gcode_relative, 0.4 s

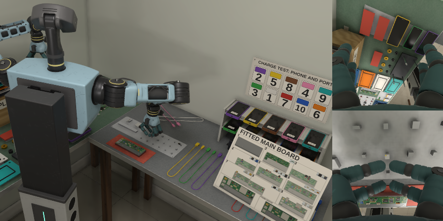R 416 -290 877, -8 3 -100, -37 -93 0, 4, tips 19 -10 109, 19 10 109, -19 10 109, -19 -10 109. L 418 320 1177, 0 0 -100, 0 -100 0, 112, tips 19 66 131, 19 -66 131, -19 -66 131, -19 66 131. Base. Camera -1015 -670 1982, 83 18 -53, 25 -96 7

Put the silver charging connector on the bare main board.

T1 G91 G1 X-0.8 Y-0.3 Z-15.9 A0.0 B0.0 C1.6 S3.9
